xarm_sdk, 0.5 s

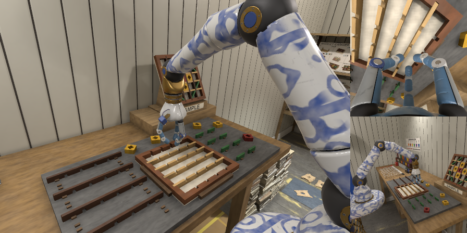R 562 50 86, -2 -3 -100, 99 15 -2, 25, tips 0 -21 147, 17 10 146, -17 10 147. Base. Camera 14 383 452, 78 -48 -39, -51 -86 4
arm.set_servo_cartesian([561.7, 50.1, 85.7, -178.8, 1.3, 98.5])
arm.set_gripper_position(148)
arm.move_thumb(0.0, -20.6, 146.9)
arm.move_index(17.4, 10.2, 146.4)
arm.move_middle(-17.5, 10.4, 146.6)
base.move(0.0, 0.0, 0.0)

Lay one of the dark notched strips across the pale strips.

arm.set_servo_cartesian([562.2, 49.7, 85.3, -178.7, 1.3, 98.5])
arm.set_gripper_position(154)
arm.move_index(16.8, 10.2, 146.1)
arm.move_middle(-17.1, 10.5, 146.2)
base.move(44.9, -18.5, 0.0)
